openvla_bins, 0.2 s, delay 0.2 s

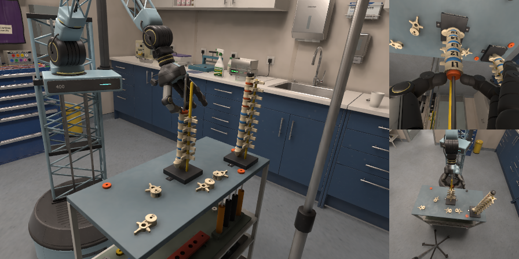R -41 -72 972, 33 94 13, 56 -30 77, 24, tips 0 -26 158, 30 108 170, 0 22 160, -30 101 174. Camera 557, 6 -93 -36

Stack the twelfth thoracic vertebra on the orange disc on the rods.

121 122 131 128 128 128 74 128 123 128 128 131 125 128 133 128 128 134 123
